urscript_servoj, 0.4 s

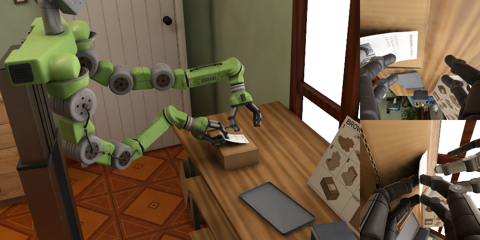R joints -45 0 40 60 -31 -71 72, 619 97 888, 89 -7 -46, 46 8 88, 0, tips 19 -5 145, 18 6 146, -18 6 145, -18 -5 145. L joints 4 52 22 21 65 -110 -138, 719 114 914, 10 -49 -87, 99 16 2, 75, tips 18 46 147, 18 -45 147, -18 -45 147, -18 45 146. Torso joints 672. Base. Camera 341 -1528 1842, 5 88 -46, 99 -10 -8
servoj([-0.7800, -0.0056, 0.7054, 1.0535, -0.5348, -1.2444, 1.2491]) # right
rq_move(255) # right
set_thumb([0.019, -0.005, 0.145]) # right
set_index([0.018, 0.006, 0.146]) # right
set_middle([-0.018, 0.006, 0.145]) # right
set_ring([-0.018, -0.005, 0.145]) # right
servoj([0.0631, 0.9075, 0.3821, 0.3721, 1.1348, -1.9172, -2.4022]) # left
rq_move(103) # left
set_thumb([0.018, 0.046, 0.147]) # left
set_index([0.018, -0.045, 0.147]) # left
set_middle([-0.018, -0.045, 0.147]) # left
set_ring([-0.018, 0.045, 0.146]) # left
set_torso([0.672])
set_base([0.000, 0.000, 0.0000])

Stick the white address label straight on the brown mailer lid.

servoj([-0.7529, 0.0180, 0.7519, 1.0199, -0.3729, -1.3269, 1.1481]) # right
set_thumb([0.019, 0.009, 0.137]) # right
set_index([0.018, -0.007, 0.140]) # right
set_middle([-0.018, -0.012, 0.136]) # right
set_ring([-0.018, 0.011, 0.136]) # right
servoj([0.0530, 0.8840, 0.3845, 0.3837, 1.1291, -1.9050, -2.4099]) # left
rq_move(102) # left
set_index([0.018, -0.046, 0.147]) # left
set_middle([-0.018, -0.046, 0.147]) # left
set_ring([-0.018, 0.046, 0.146]) # left
set_base([0.000, 0.000, 0.0002])
